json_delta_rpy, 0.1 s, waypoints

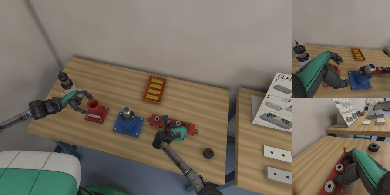R 572 -340 46, 70 11 -71, 15 -99 0, 29, tips 15 16 125, 15 77 126, 6 44 74, -10 40 66, -22 39 60. L 481 105 224, 14 -70 -70, -98 -20 0, 62, tips 15 -9 124, 24 -85 125, 6 -85 125, -10 -40 66, -21 -40 60. Base. Camera 93 -269 1046, 51 12 -85, 25 -97 1

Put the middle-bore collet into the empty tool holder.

{"right": {"position": {"x": -0.1, "y": 1.4, "z": -0.3}, "grip": 0.16, "thumb": {"thumb_x": 0.1, "thumb_y": 9.6, "thumb_z": 0.0}, "index": {"index_x": 0.1, "index_y": -9.8, "index_z": 0.0}, "middle": {"middle_x": 0.0, "middle_y": 0.2, "middle_z": -0.5}, "ring": {"ring_x": -0.2, "ring_y": 0.0, "ring_z": -0.4}, "little": {"little_x": 0.9, "little_y": -0.2, "little_z": -0.1}}, "left": {"position": {"x": -0.1, "y": 0.0, "z": -0.1}, "rotation": {"roll": 0.0, "pitch": -0.1, "yaw": -0.1}, "thumb": {"thumb_x": 0.1, "thumb_y": -0.1, "thumb_z": 0.0}, "index": {"index_x": 0.1, "index_y": -0.2, "index_z": 0.0}, "middle": {"middle_x": 0.0, "middle_y": 0.2, "middle_z": 0.0}, "ring": {"ring_x": -0.1, "ring_y": -0.1, "ring_z": 0.0}, "little": {"little_x": -0.3, "little_y": -0.1, "little_z": -0.7}}, "base": {"forward": -0.5, "left": -0.2, "turn_left": -0.1}}
